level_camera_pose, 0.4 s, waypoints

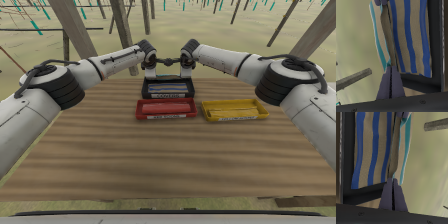R 86 369 622, 0 78 63, -1 -63 78, 2. L -85 371 619, -1 78 63, 2 63 -78, 2. Base. Head 0 49. Camera 469, 0 75 66, 100 0 0
R522592405500578563499437578002 L479593405499578563502563422002 B500500500 E500500

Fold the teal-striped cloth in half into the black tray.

R522597398499586550499450586000 L479597398499587550502550413003
